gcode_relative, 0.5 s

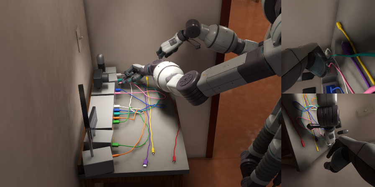R 585 -444 144, 37 -46 -81, 77 64 -1, 7, tips 21 38 153, 24 78 155, 9 54 93. L 797 -294 45, 77 34 -54, -46 88 -11, 0, tips 18 -45 153, 24 -69 155, 9 -56 79. Base. Camera 327 1274 1084, 19 -80 -57, -98 -21 -4

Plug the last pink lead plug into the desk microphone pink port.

T2 G91 G1 X4.1 Y2.2 Z0.4
T2 M100 (thumb) 1.1 -11.0 -4.8
T2 M100 (index) 2.1 10.7 -5.0
